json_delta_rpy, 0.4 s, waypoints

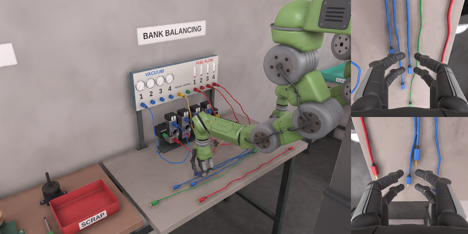R 408 -342 833, 0 0 -100, 100 1 0, 23, tips 18 -19 147, 18 20 147, -18 20 147, -18 -20 147. L 411 224 833, 0 0 -100, -100 8 0, 18, tips 18 17 146, 18 -17 146, -18 -17 146, -18 17 146. Base. Camera -326 889 1590, 73 -52 -43, -59 -81 -3

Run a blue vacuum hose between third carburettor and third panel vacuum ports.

{"right": {"position": {"x": -0.8, "y": -1.5, "z": -29.2}, "rotation": {"roll": 0.1, "pitch": 0.2, "yaw": -6.1}, "thumb": {"thumb_x": 0.0, "thumb_y": 1.6, "thumb_z": 0.0}, "index": {"index_x": 0.0, "index_y": -1.6, "index_z": 0.0}, "middle": {"middle_x": 0.0, "middle_y": -1.7, "middle_z": 0.0}, "ring": {"ring_x": 0.0, "ring_y": 1.6, "ring_z": 0.0}}, "left": {"position": {"x": 2.3, "y": -3.7, "z": -27.8}, "rotation": {"roll": 0.3, "pitch": -0.3, "yaw": 3.0}, "grip": 0.15, "thumb": {"thumb_x": 0.0, "thumb_y": 0.5, "thumb_z": 0.3}, "index": {"index_x": 0.0, "index_y": -0.3, "index_z": 0.3}, "middle": {"middle_x": 0.0, "middle_y": -0.3, "middle_z": 0.3}, "ring": {"ring_x": 0.0, "ring_y": 0.3, "ring_z": 0.3}}, "base": {"forward": 0.2, "left": 0.0, "turn_left": 0.0}}
